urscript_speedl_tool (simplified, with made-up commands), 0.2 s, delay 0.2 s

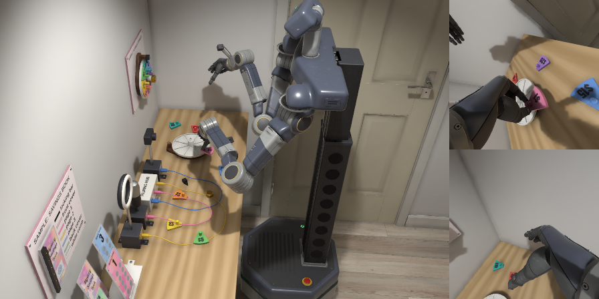R -57 1044 1890, -64 77 -1, -1 0 100, 96, tips 15 -12 123, 21 106 124, 4 106 125, -13 107 122, -28 104 102. L -83 1253 1623, -35 93 11, -27 1 -96, 0, tips 15 -36 124, 16 -57 126, 7 -45 63, -10 -43 57, -22 -41 51. Base. Camera 2148, 0 62 79, 100 -1 0

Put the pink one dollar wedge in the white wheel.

right: speedl(in_tool([0.000, 0.002, 0.000, 0.00, 0.00, 0.00]), a=5)
right: rq_move(0)
right: set_thumb([0.000, 0.000, 0.000])
right: set_index([0.000, 0.000, 0.000])
right: set_middle([0.000, 0.000, 0.000])
right: set_ring([0.000, 0.000, 0.000])
right: set_little([0.000, 0.000, 0.000])
left: speedl(in_tool([-0.045, -0.170, 0.062, -0.14, 0.03, -0.40]), a=5)
left: rq_move(255)
left: set_thumb([0.000, 0.000, 0.000])
left: set_index([0.000, 0.000, 0.000])
left: set_middle([0.000, 0.000, 0.000])
left: set_ring([0.000, 0.000, 0.000])
left: set_little([0.000, 0.000, 0.000])
set_base([0.000, 0.000, 0.00])
